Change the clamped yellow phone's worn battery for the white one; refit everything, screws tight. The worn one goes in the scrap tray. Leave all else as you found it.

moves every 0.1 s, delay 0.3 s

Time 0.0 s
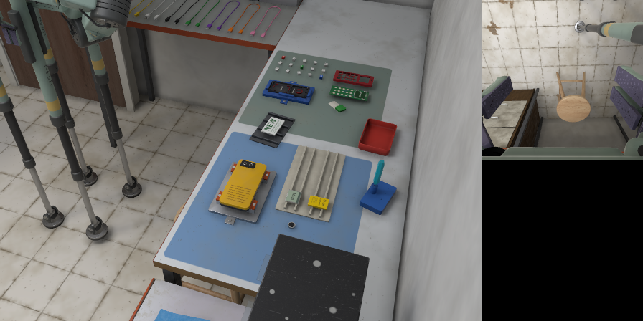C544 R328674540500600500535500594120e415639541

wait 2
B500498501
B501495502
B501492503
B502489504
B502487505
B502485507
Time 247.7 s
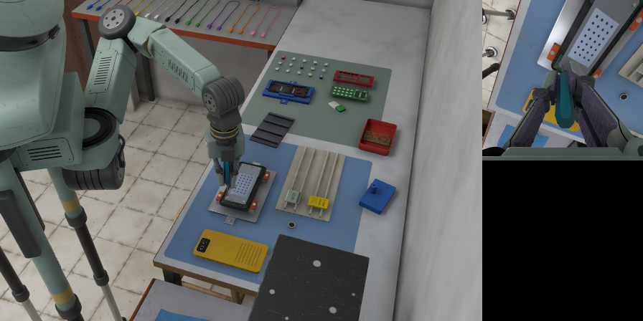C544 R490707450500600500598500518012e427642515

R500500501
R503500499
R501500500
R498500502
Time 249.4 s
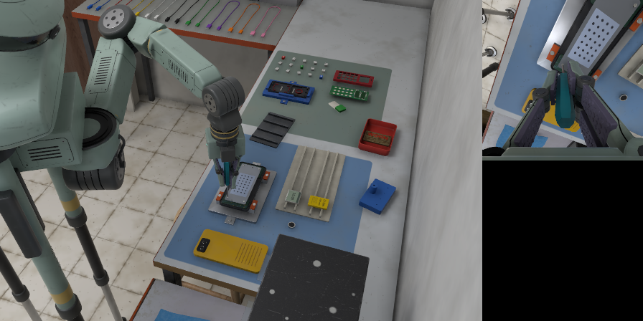C544 R490707451500600500598500518012e427642515

R500504500
hold
R500501500
hold
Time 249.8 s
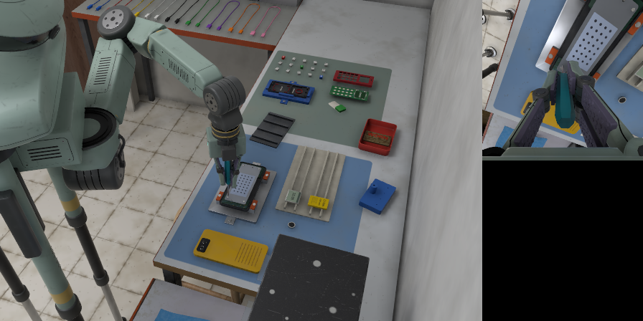C544 R491708452500600500598500518012e426642515

hold
R500498500
R500496500
R499495497
R498497495
R499501496
R501504499
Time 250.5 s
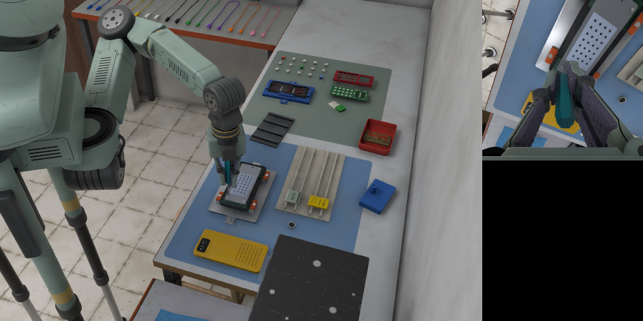C544 R491708452500600500598500518012e426642515

R500503499
R499501498
R499501500
R501501502
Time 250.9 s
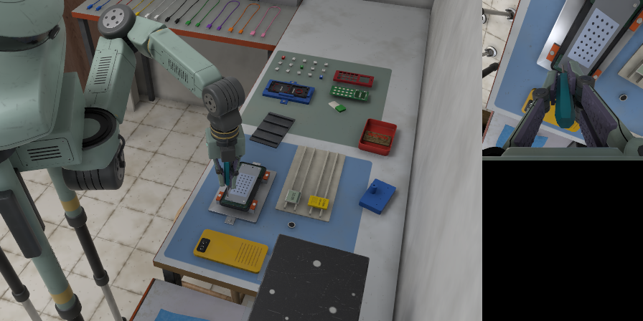C544 R490708450500600500598500518012e427642514

R500501501
R498501499
R499501500
R501501502
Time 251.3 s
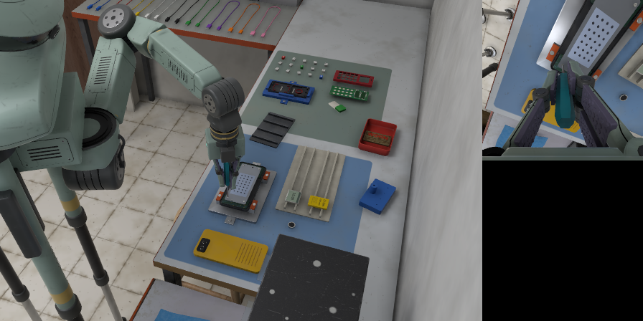C544 R490708450500600500598500518012e427642515

R500500501
R498500499
R499500499
R500501500
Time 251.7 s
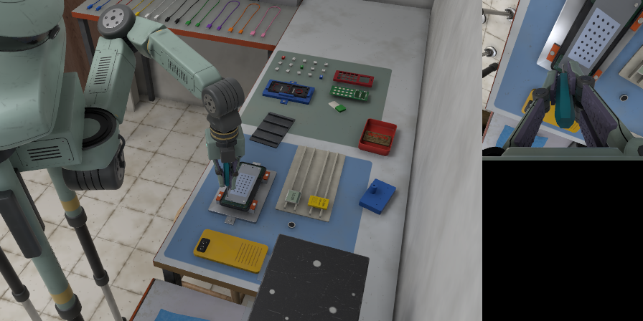C544 R490708450500600500598500518012e427642515

hold
hold
R501501500500522500500e505515506
R501501500500544500500
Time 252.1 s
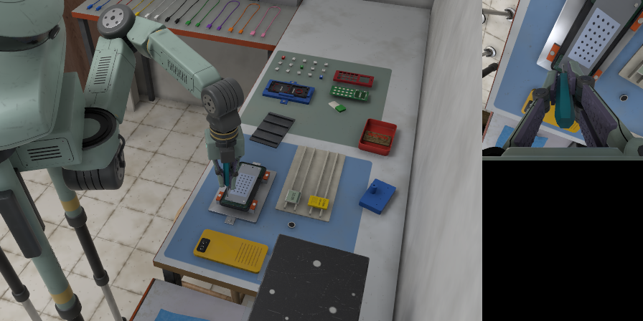C544 R490708450500600500598500518012e427642514

R501501500500554500500
R501501500500555500500
R501501500500556500500e511531508
R501501500499556500500
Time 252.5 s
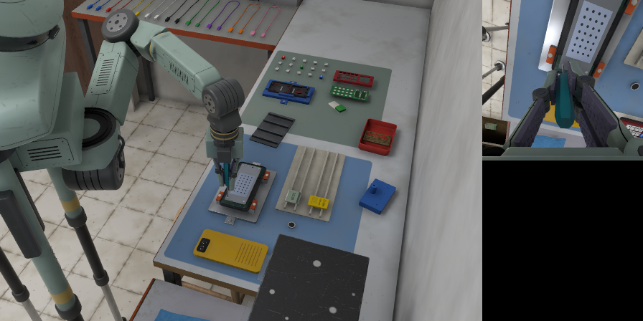C544 R490708450500600500599500487012e429647516

R500501500499555500500e507525505
R500501500499555500500e502510502
R500501500500556500500e501504501
R500501500500555500500e500500500
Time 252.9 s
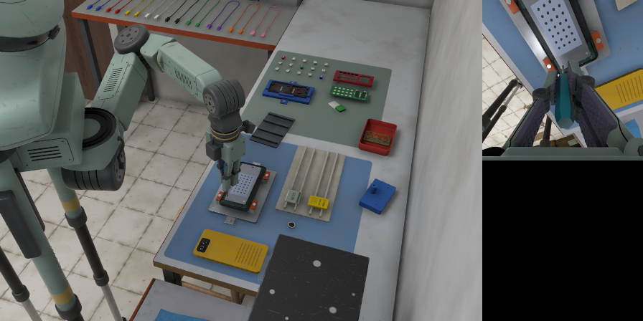C544 R490708450499600500552500415012e434661519

R500501500500554500500e501501500
R500501499500555500500e499497500
R500501499500554500500e501501500
R500501500500555500500e500501500
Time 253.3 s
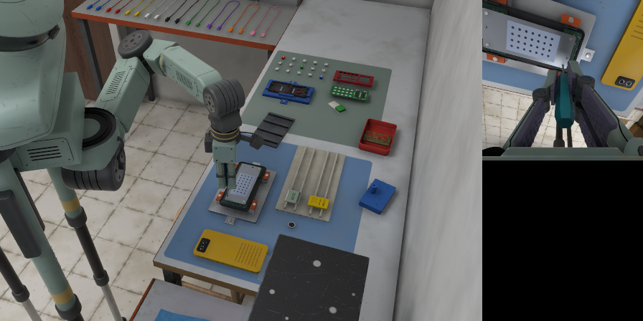C544 R490708450500600500484500401012e434661520

R500501500500555500500e501502500
R500501500500554500500e500498499
R500501500500555500500e501502500
R500501500500555500500e499499500
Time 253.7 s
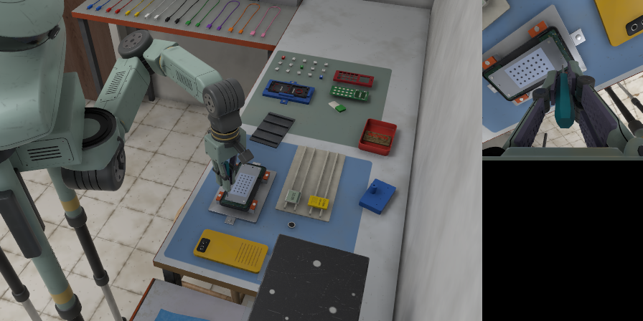C544 R490708450500600500413500451012e434661520

R500501500500555500500e502501499
R500501500500556500500e499498500
R500501500500554500500e500500500
R500501500500555500500e499498500
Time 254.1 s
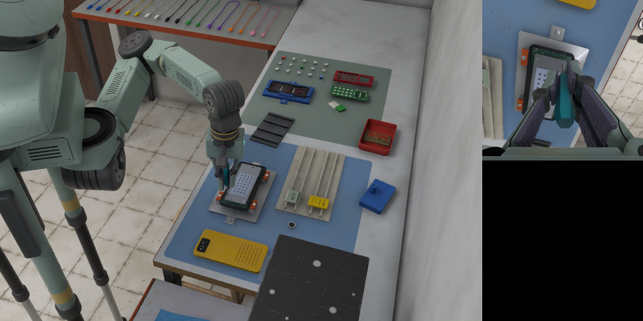C544 R490708450500600500405500530012e434661520

R500501500500555500500e502503500
R500501500500556500500e499500501
R500501500500556499500e500502500
R500501500500554499500e498499500
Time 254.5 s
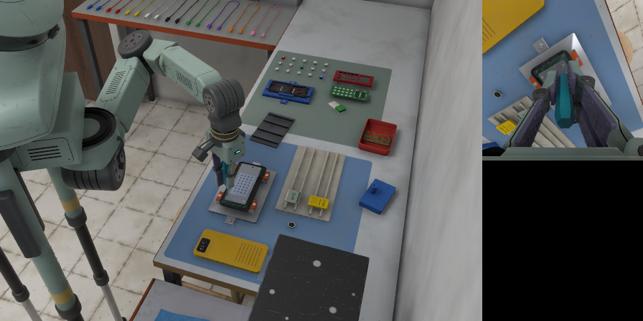C544 R490708450500600500454500589012e434661520

R500501500500555500500
R500501500500551500500e506517502
R500501500500532500500
R500500500500513500500
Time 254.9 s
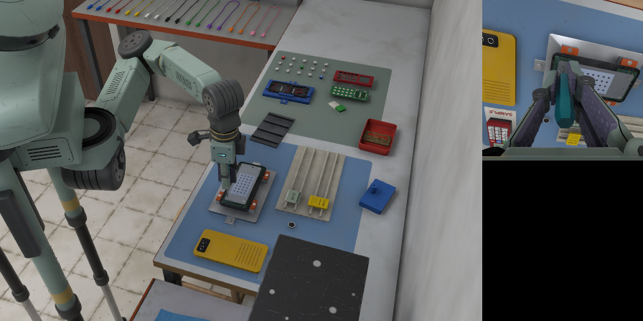C544 R490708450500600500523500597012e434661520

R500497500
R500494500500496500500
R500494500500478500500
R500497500500458500500
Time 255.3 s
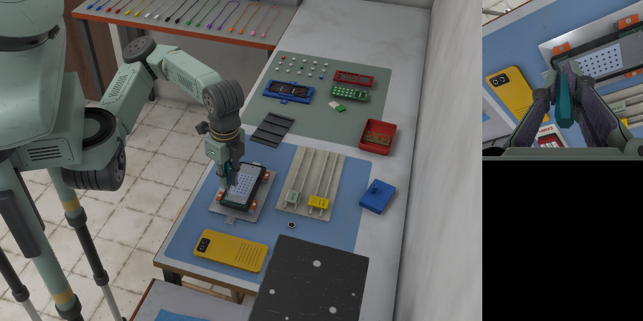C544 R490708450500600500566500575012e436666520

R500500500500447500500e488473497
R500501500500445500500
R500500500500446500500
R500500499499446500500e492482495
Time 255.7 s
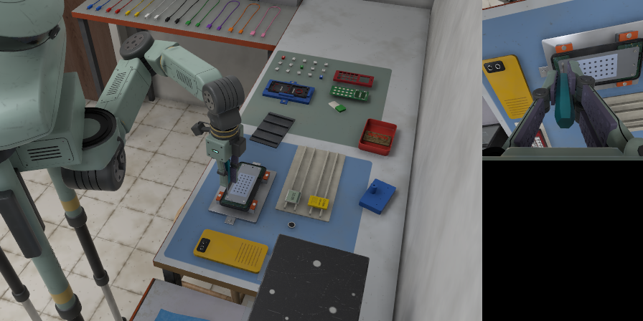C544 R490706450500600500541500591012e435661519

R501500500500447499500
R501500500500447500500e493481494
R500500500500447500500e497491497
R500500500500446500500e500502501
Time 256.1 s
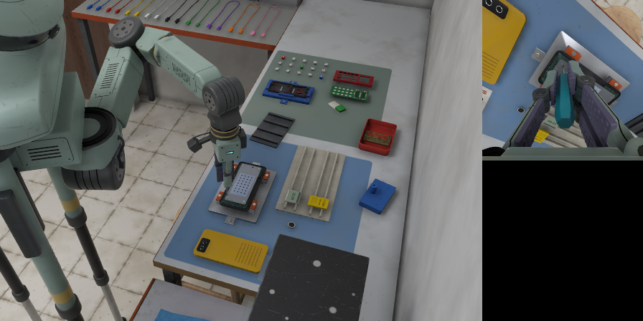C544 R490706450499600500463500593012e431651517

R500501500500445500500e500500500
R501501500500446500500e501502501
R500500500500446500500e500501500
R500500501500445500500e500503501
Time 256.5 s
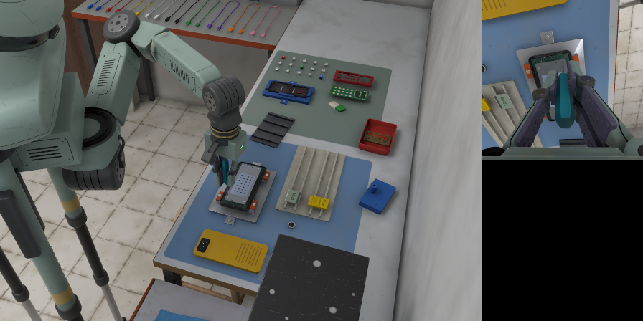C544 R490707450500600500408500540012e429646516

R500500501500446500500e498497499
R500500500500446500500e499498499
R500500500500446500500e500501500
R500500500500445500500e500500500
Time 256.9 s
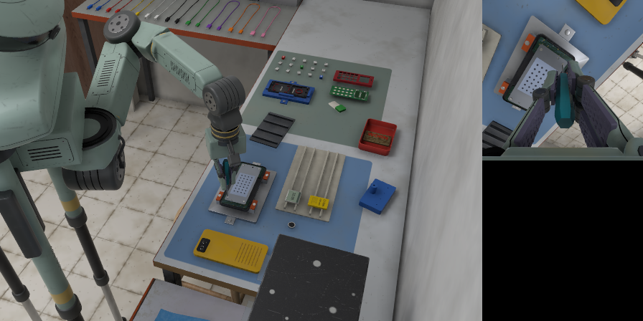C544 R490707450500600500407500463012e429647516

R500501501500445500500e500502501
R500501500500447500500e500501500
R500501500500446500500e500502501
R500500500500445500500e499496499
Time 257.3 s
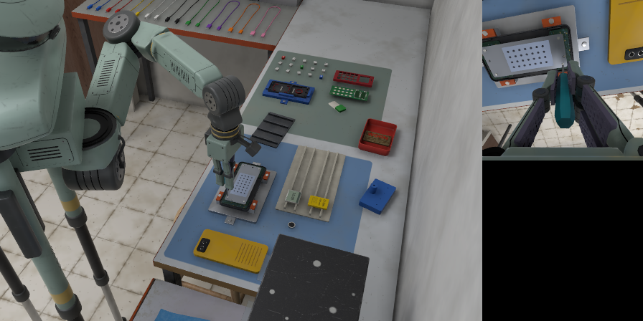C544 R490707450500600500462500408012e429646516

R499500500500446500500e499498499
R499500500500450500500e498499500
R500502500500468500500e501502500
R500503500500488500500
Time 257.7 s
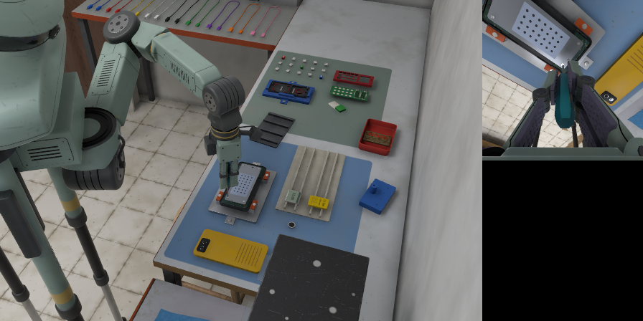C544 R490707450500600500547500412012e428646516

R499502501
R500501502500500500500
R501501500
R501501498
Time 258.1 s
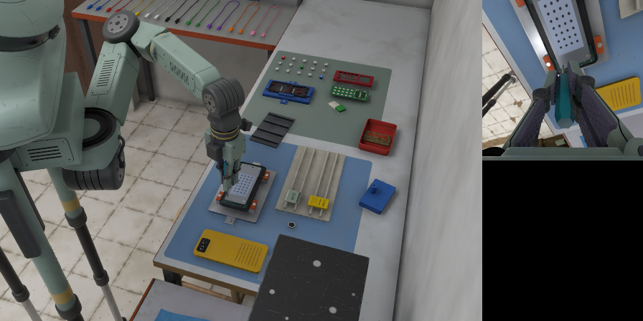C544 R490708450500600500577500436012e428646516

R501500500
R501500502
R501500500
R501500498
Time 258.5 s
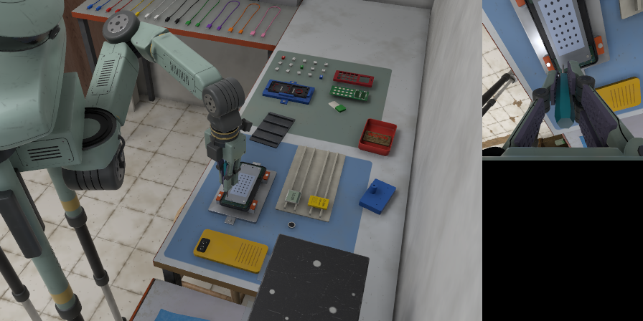C544 R490708450500600500577500436012e429646516

hold
R500501500
hold
hold
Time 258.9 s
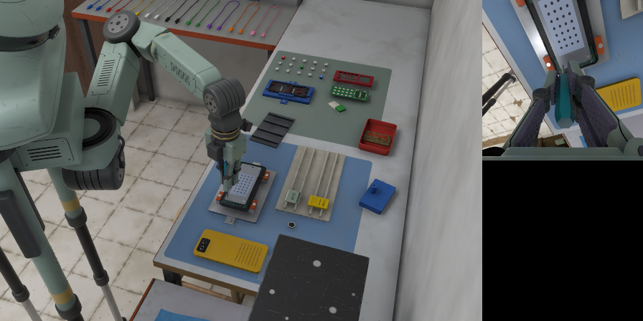C544 R490708450499600500577501436012e429646516

hold
R500501500500522500500
R501501500500544500500
R501501500500554500500
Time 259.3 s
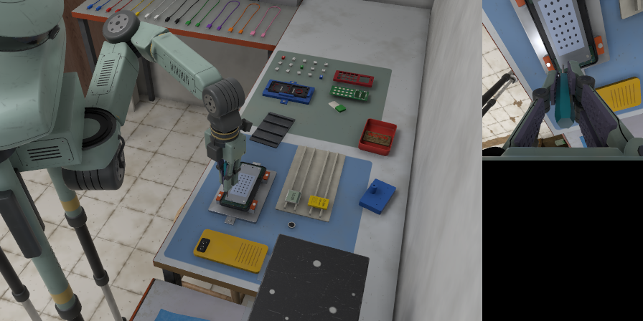C544 R490708450500600500576500436012e428646516

R501501500500555500500
R500501500500555500500e511530506
R500501500500556500500e509526505
R500501500499555500500e503510501
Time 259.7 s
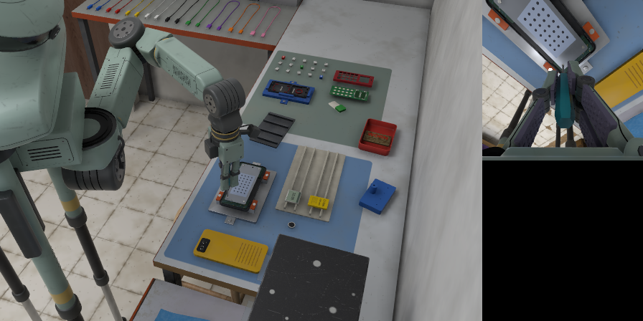C544 R490708450500600500528500404012e432655519

R500501500500555500500e501504501
R500501499500554500500e501500500
R500501499500554500500e501501500
R500501499500555500500e499498500
